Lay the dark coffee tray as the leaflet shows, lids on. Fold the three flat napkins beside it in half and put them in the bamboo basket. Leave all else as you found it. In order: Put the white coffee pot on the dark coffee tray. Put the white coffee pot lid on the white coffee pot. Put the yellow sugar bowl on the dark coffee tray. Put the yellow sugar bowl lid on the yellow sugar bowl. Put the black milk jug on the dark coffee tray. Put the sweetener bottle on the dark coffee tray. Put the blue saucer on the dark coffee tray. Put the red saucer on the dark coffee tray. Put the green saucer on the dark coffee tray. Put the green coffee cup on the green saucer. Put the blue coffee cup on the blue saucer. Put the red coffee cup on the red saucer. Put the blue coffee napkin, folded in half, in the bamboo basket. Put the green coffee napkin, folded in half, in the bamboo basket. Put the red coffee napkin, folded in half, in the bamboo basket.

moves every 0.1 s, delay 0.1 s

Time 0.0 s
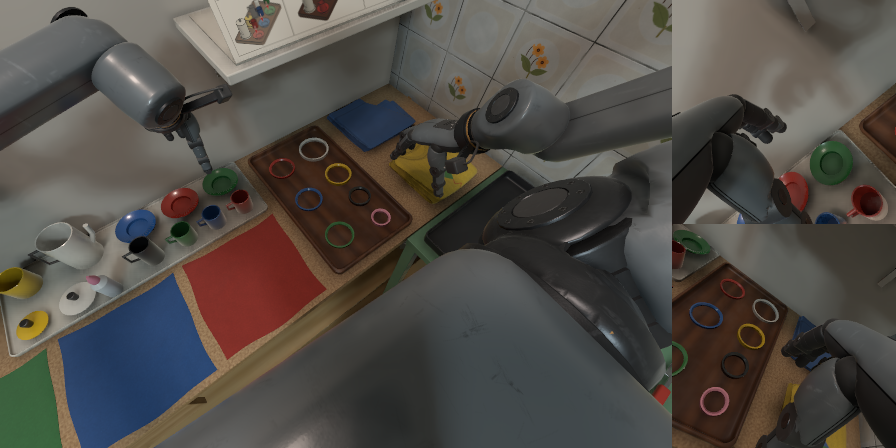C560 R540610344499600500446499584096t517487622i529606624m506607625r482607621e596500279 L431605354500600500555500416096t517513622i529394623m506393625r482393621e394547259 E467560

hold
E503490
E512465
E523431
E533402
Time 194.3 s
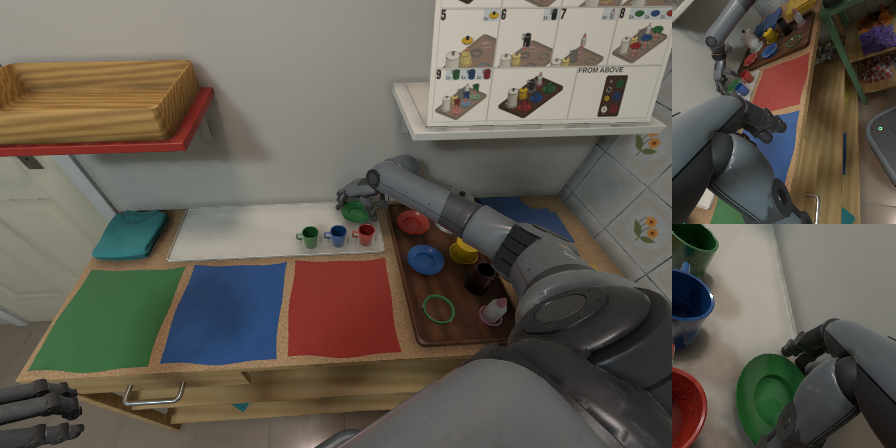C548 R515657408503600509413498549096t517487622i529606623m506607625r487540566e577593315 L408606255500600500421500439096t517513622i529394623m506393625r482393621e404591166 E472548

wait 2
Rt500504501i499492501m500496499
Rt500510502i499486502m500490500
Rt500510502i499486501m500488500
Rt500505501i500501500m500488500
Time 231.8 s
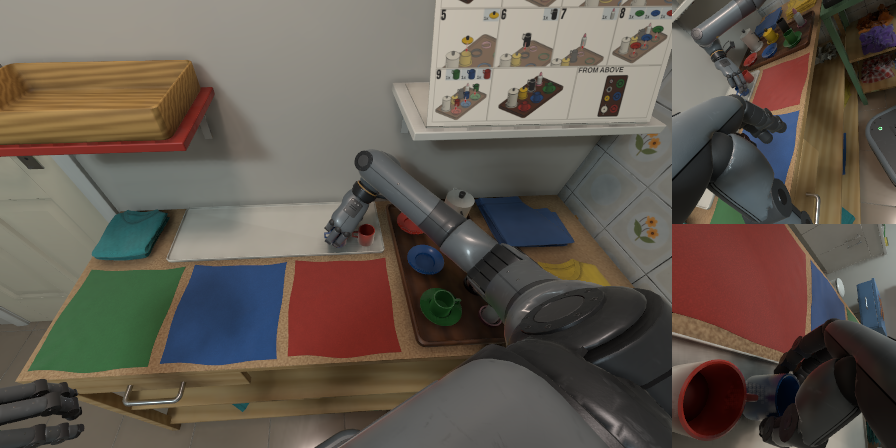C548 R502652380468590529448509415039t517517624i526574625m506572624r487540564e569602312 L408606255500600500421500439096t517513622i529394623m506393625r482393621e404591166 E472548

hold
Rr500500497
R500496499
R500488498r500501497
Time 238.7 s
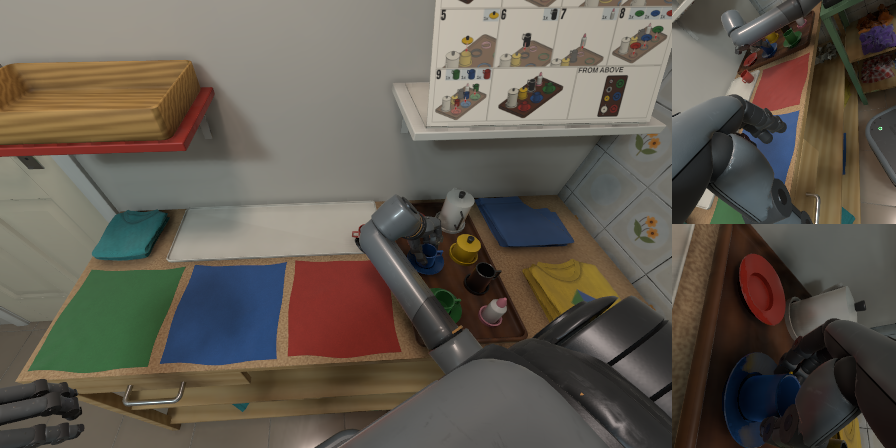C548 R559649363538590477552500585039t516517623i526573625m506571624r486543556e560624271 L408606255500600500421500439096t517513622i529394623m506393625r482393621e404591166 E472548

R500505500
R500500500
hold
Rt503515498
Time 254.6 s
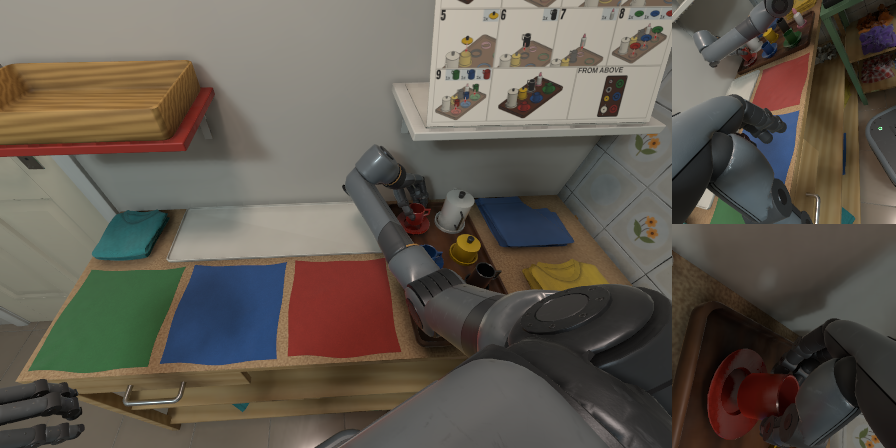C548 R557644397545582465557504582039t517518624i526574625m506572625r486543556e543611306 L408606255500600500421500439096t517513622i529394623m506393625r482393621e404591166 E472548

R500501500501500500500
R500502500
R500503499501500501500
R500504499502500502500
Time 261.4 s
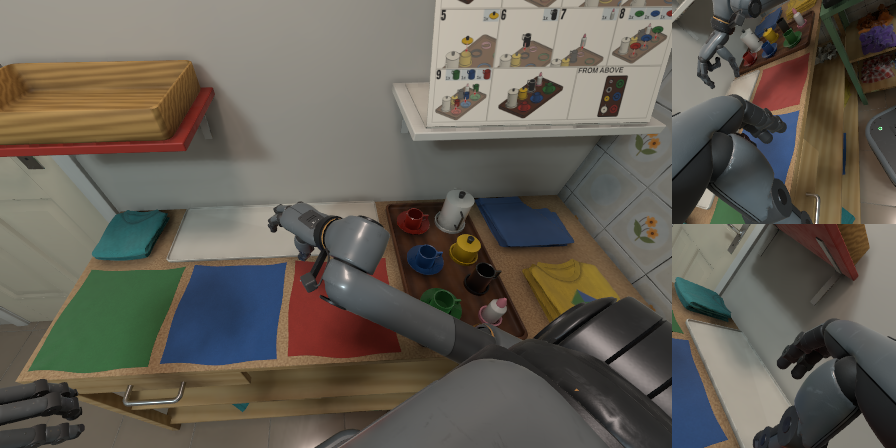C548 R476617346470590531437457565067t517505624i527588625m506588625r487540566e580616277 L408606255500600500421500439096t517513622i529394623m506393625r482393621e404591166 E472548

L502499504502500499500
L506498510505501498500e499501502
L510497516508502497500e499501502
L514495521511502496500e499502503
L517493527515502495500e499504505
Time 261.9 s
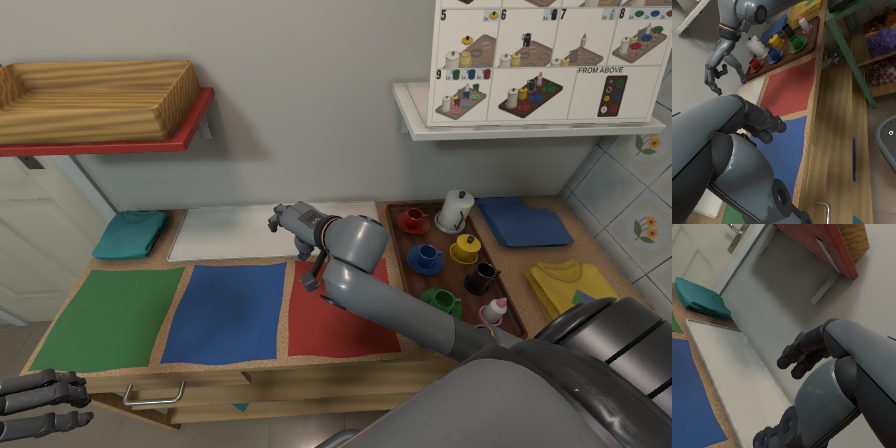C548 R476617346470590531437457565067t517505624i527588625m506588625r487540566e580616277 L411605260503600508420508441096t517513622i529394623m506393625r482393621e403592167 E472548

L521490532518502493500e499504506
L524486536520502492500e499505507
L525481538522501490500e499506508
L526477540523499488500e498506509
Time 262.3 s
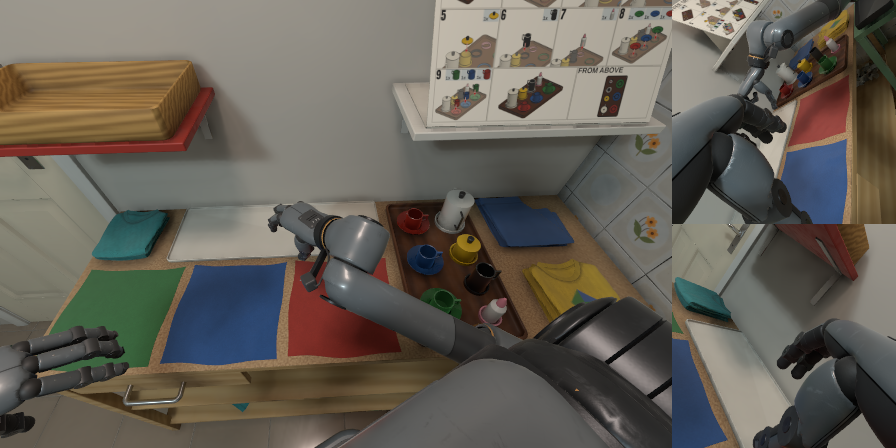C548 R476617346470590531437457565067t517505624i527588625m506588625r487540566e580616277 L421600275514593534420531448096t517513622i529394623m506393625r482393621e402594171 E472548

L526474540523496487500e499507509
L523471539523493486500e500507509
L519469538522491485500e500507510
L514470537520489485500e499507511
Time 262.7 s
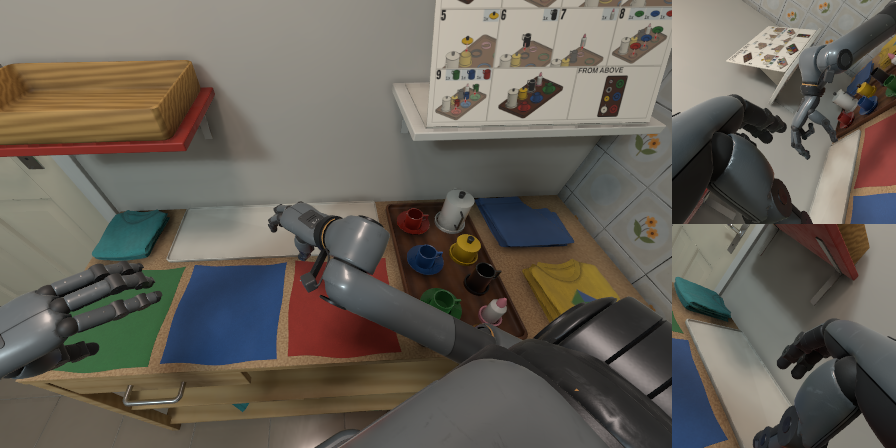C548 R476617346471590531437457565067t517505624i527588625m506588625r487540566e580616277 L431588294527573563433561458096t517513622i529394623m506393625r482393621e401596175 E472548

L509474535517486484500e499508511
L504479532513484484500e500508511
L499486529509482485500e500508511
L495494526505481486500e500507511
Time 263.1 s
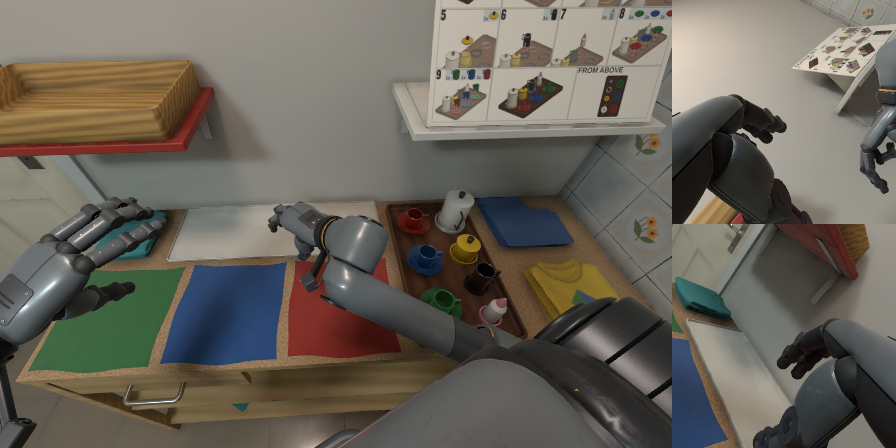C548 R476617346471590531437457565067t517505624i527588625m506588625r487540566e580616277 L435578307527553580454581462096t517513622i529394623m506393625r482393621e400598179 E472548

L493503523501480487500
L492512520496480488500e501506511
L492519516493482490500e500505510
L493527512490483492500e499504510
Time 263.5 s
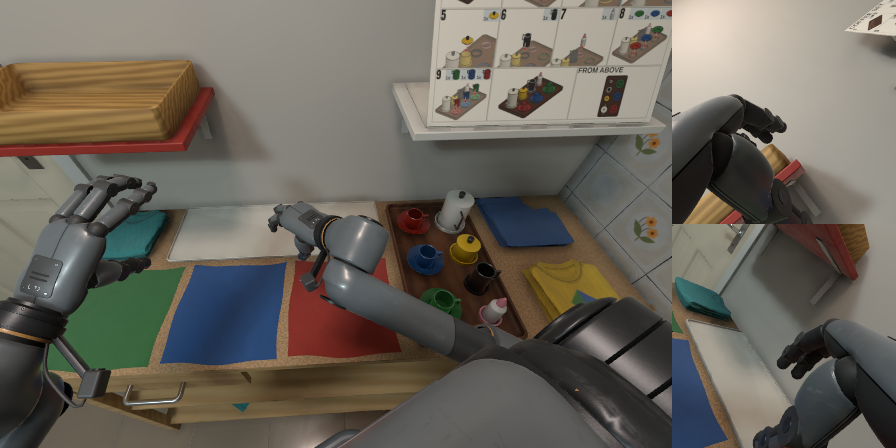C548 R476617346470590531437457565067t517505624i527588625m506588625r487540566e580616277 L431578318512548587483587455096t517513622i529394623m506393625r482393621e399600184 E472548

L495530507488484494500e499503509
L497532503486487496500e499502508
L499532500486489498500
L501531497486491499500
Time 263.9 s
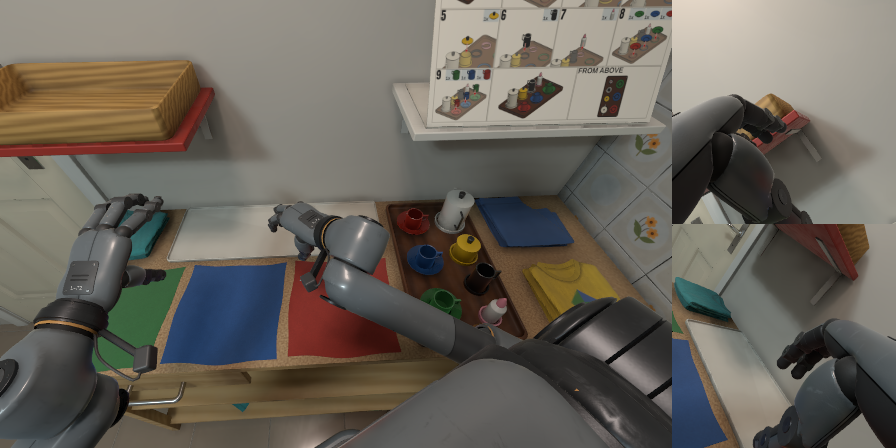C548 R476617346470590531437457565067t517505624i527588625m506588625r487540566e580616277 L428593321497564577505577436096t517513622i529394623m506393625r482393621e399602189 E472548

L502527496487493499500
L502523495489494500500
L502518495492496500500
L501512496494498500500
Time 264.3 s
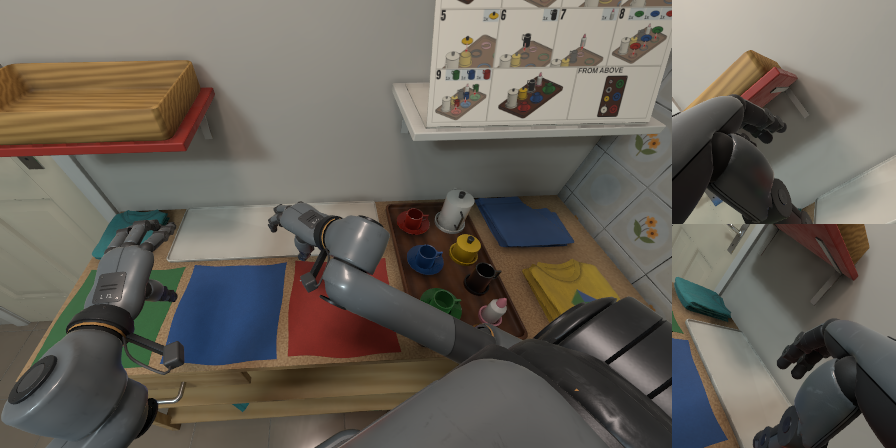C548 R476617346470590531437457565067t517505624i527588625m506588625r487540566e580616277 L429604319491575565512566426096t517513622i529394623m506393625r482393621e398602191 E472548

L500506498
L500502499499499500500
hold
hold
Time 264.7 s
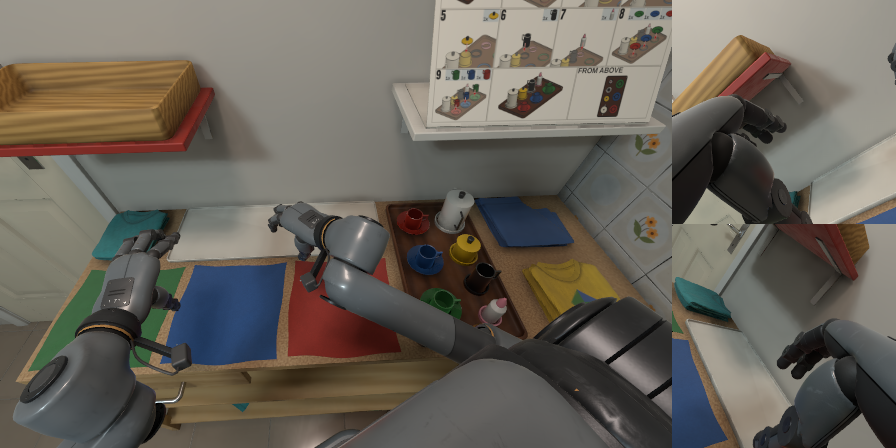C548 R476617346470590531437457565067t517505624i527588625m506588625r487540566e580616277 L429607318489579561514562423096t517513622i529394623m506393625r482393621e398602191 E472548

hold
B500500503
B500500509
B500500517
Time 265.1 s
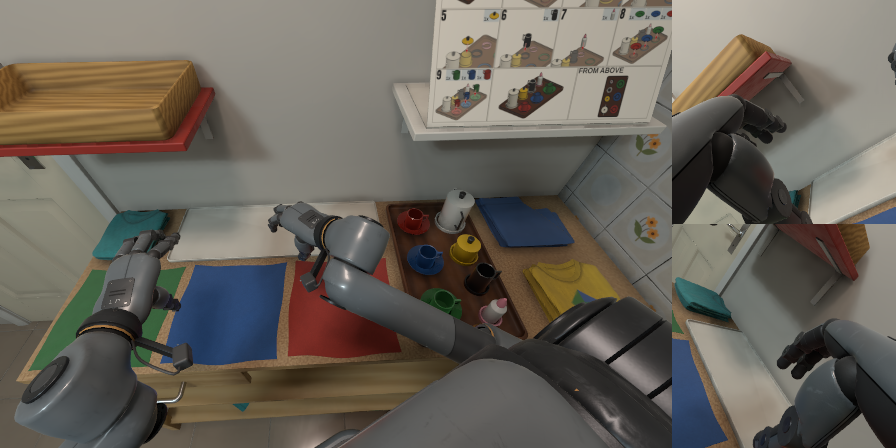C548 R476617346470590531437457565067t517505624i527588625m506588625r487540566e580616277 L429607318489579561514562423096t517513622i529394623m506393625r482393621e398602191 E472548

B500500526
R499500499 L499500499 B500500534
B500500541
B500500548
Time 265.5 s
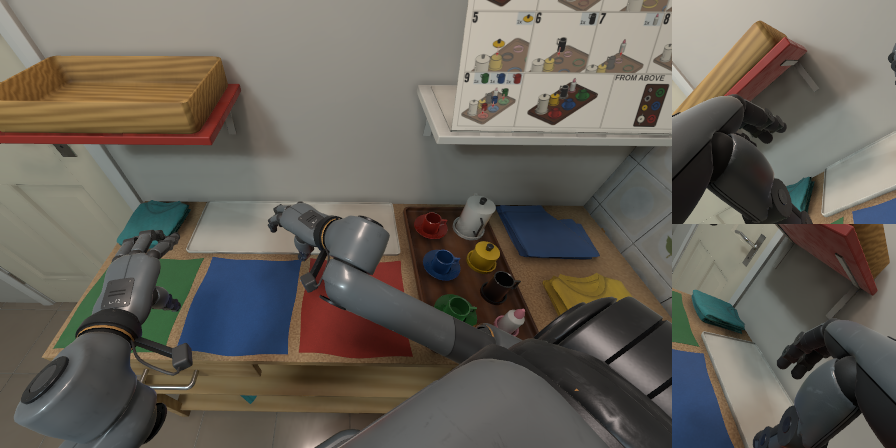C548 R476617346470590531437457565067t517505624i527588625m506588625r487540566e581616275 L429607318489579561514562423096t517513622i529394623m506393625r482393621e398602192 E472548

B500500554
R499499500 B500500560
B500500565
L499500499 B500500570
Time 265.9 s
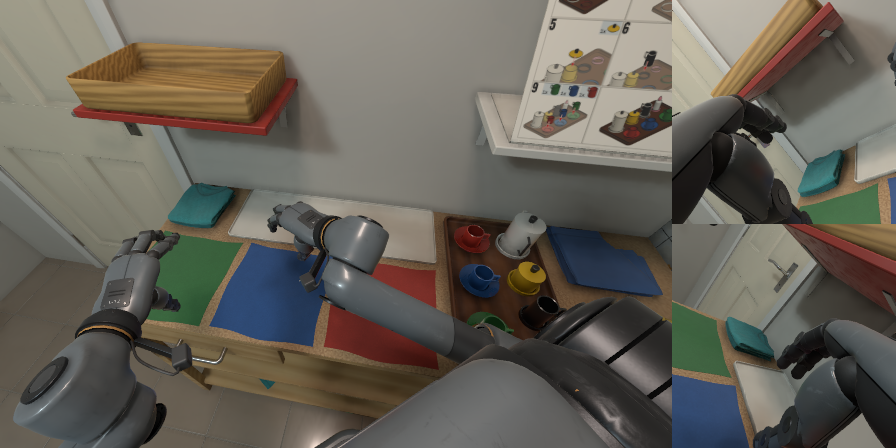C548 R475617346470590531437457565067t517505624i527588625m506588625r487540566e581616275 L429607318489579561514562423096t517513622i529394623m506393625r482393621e398602193 E472548

B500500574
R500500499 B500500578
B500500581
B500500583
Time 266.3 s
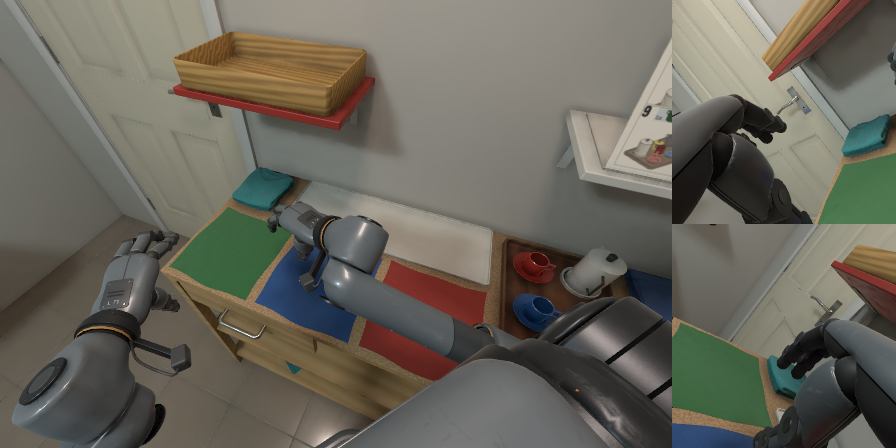C548 R475617346470590531437457565067t517505624i527588625m506588625r487540566e581616274 L428607318489579561514562423096t517513622i529394623m506393625r482393621e397602194 E472548

B500500585
B500500585
B500500585
B500500583
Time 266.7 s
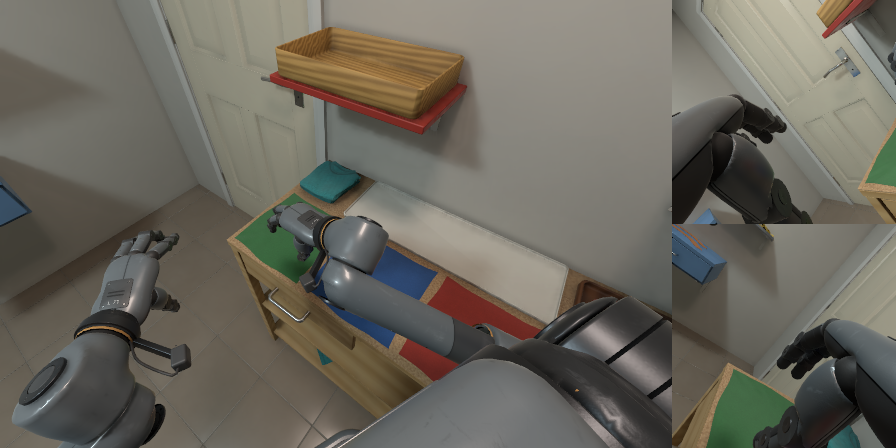C548 R475617346470591531437457565067t517505624i527588625m506588625r487540566e582616274 L428607318489579561514562423096t517513622i529394623m506393625r482393621e397602194 E472548

R500500500 B500500581
B500500578
B500500575
B500500571
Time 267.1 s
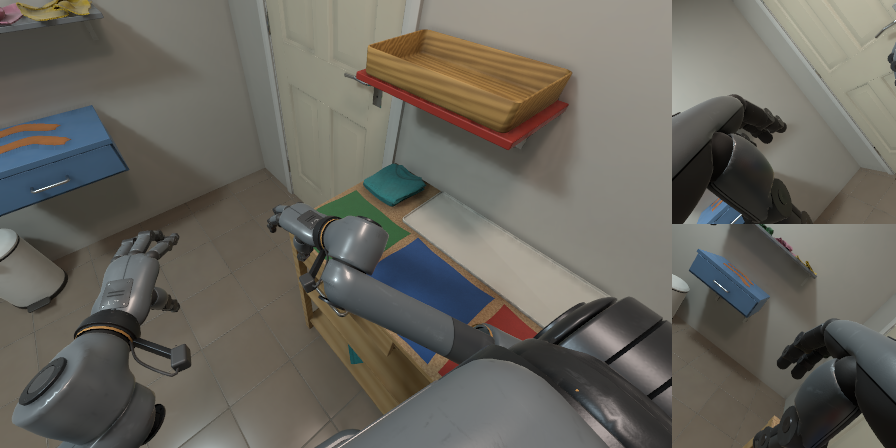C548 R475617346471591531437457565067t517505624i527588625m506588625r487540566e581616275 L428607318489579561514562423096t517513622i529394623m506393625r482393621e398602193 E472548

B500500566
B500500559
B500500553
B500500547
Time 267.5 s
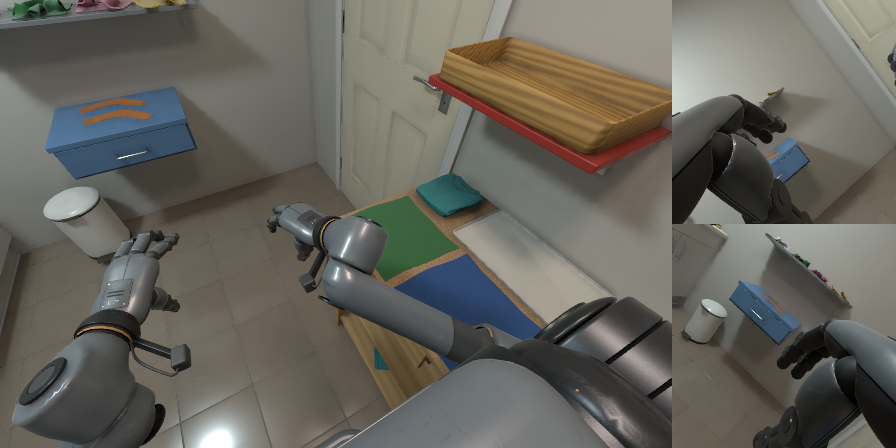C548 R475617346471591531437457565067t517505624i527588625m506588625r487540566e581616275 L429607318489579561514562423096t517513622i529394623m506393625r482393621e398602193 E472548

R501500500 L501500501 B500500540
B500500532
B500500525
B500500517
